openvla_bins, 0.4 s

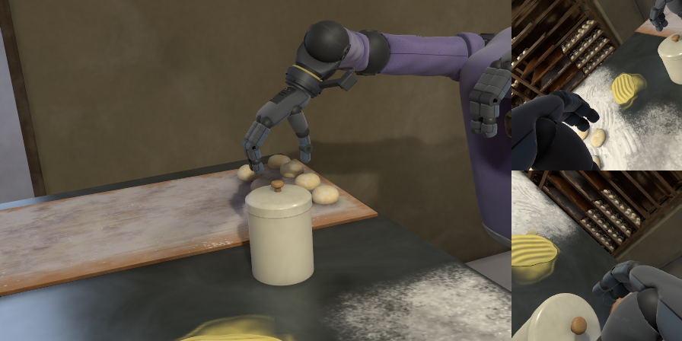R 42 -18 958, 7 95 31, -93 17 -32, 71, tips 17 -2 105, 26 85 106, 7 85 106. L 325 -65 733, 8 95 31, 93 -18 32, 83, tips 17 11 104, 26 -92 107, 7 -92 107. Camera 482, -7 -95 -31

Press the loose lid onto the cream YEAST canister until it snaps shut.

150 80 123 128 128 128 209 128 128 128 128 128 128 128 128 128 128 128 128 128 128 128 255 128 128 128 128 128 128 128 128 128
